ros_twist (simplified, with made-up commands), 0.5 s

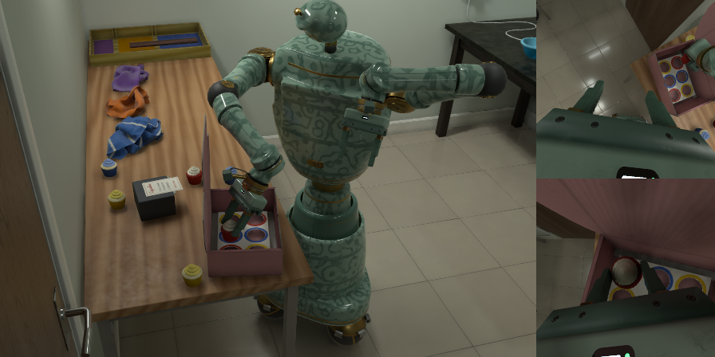R 654 -50 117, 45 -30 -84, -56 -83 0, 51. L 459 221 304, 50 -2 -86, -3 -100 0, 74. Base. Camera 1697 557 1083, -75 -36 -56, -44 90 1

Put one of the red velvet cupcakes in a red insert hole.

right_twist: {linear: {x: 0.006, y: 0.003, z: -0.105}, angular: {x: 0.02, y: 0.00, z: 0.00}}
right_gripper: {position: 0.050}
left_twist: {linear: {x: 0.000, y: 0.000, z: 0.000}, angular: {x: 0.00, y: 0.00, z: 0.00}}
left_gripper: {position: 0.074}
cmd_vel: {linear: {x: 0.000, y: 0.000}, angular: {z: 0.000}}
